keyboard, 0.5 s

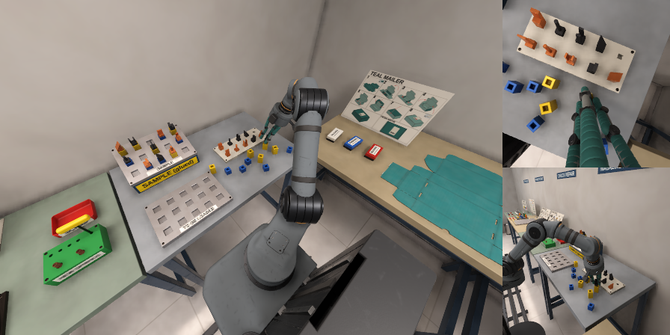R 75 578 710, -38 92 11, -23 -21 95, 26. Base. Camera 653, 0 75 66, 100 0 0

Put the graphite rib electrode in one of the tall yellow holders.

> a1 f2 w1 x9
